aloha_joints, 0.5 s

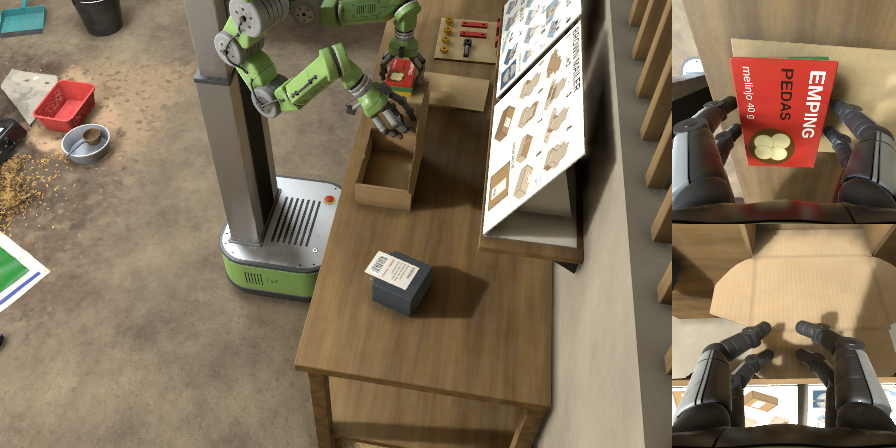R joints 26 -34 59 114 157 120 33, 471 -301 1057, 71 0 -71, 0 100 0, 26, tips 18 -21 147, 18 21 147, -18 21 147, -18 -21 147. L joints -3 -41 76 68 133 131 -45, 401 179 843, -1 0 -100, 100 -2 0, 102, tips 19 60 147, 18 -59 147, -18 -59 147, -18 59 147. Torso joints 716. Base. Camera 625 -1677 2286, -16 63 -76, 98 21 -4
[-0.056, -0.717, 1.334, 1.189, 2.316, 2.278, -0.789, 0.81, 0.019, 0.060, 0.147, 0.018, -0.059, 0.147, -0.018, -0.059, 0.147, -0.018, 0.059, 0.147, 0.447, -0.590, 1.034, 1.994, 2.735, 2.097, 0.571, 0.21, 0.018, -0.021, 0.147, 0.018, 0.021, 0.147, -0.018, 0.021, 0.147, -0.018, -0.021, 0.147, 0.716, 0.000, 0.000, 0.000]

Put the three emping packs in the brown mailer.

[-0.054, -0.698, 1.275, 1.197, 2.354, 2.218, -0.752, 0.61, 0.018, 0.046, 0.147, 0.018, -0.047, 0.147, -0.018, -0.042, 0.147, -0.018, 0.042, 0.147, 0.447, -0.590, 1.033, 1.995, 2.735, 2.096, 0.572, 0.21, 0.018, -0.021, 0.147, 0.018, 0.021, 0.147, -0.018, 0.021, 0.147, -0.018, -0.021, 0.147, 0.716, 0.000, 0.000, 0.000]
